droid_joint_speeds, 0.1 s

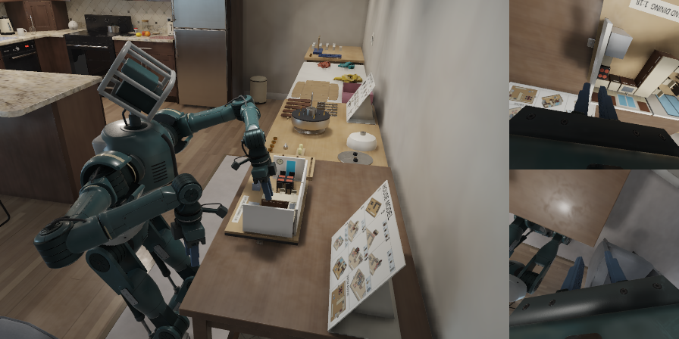R joints 109 81 -91 119 -78 104 3, 351 -358 188, 0 1 -100, 61 -79 -1, 39. L joints 109 15 -97 90 -86 83 75, 494 3 188, 26 -1 -97, 0 100 -1, 17. Torso joints 372. Base. Camera 669 -1097 855, -18 87 -46, 98 21 1

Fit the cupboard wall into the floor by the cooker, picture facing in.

[-0.02, 0.01, -0.01, 0.02, -0.02, -0.03, 0.00, 0.65, 0.29, 0.13, 0.03, 0.64, 0.19, 0.00, 0.49, 0.85, 0.012, 0.000, 0.000, 0.00]
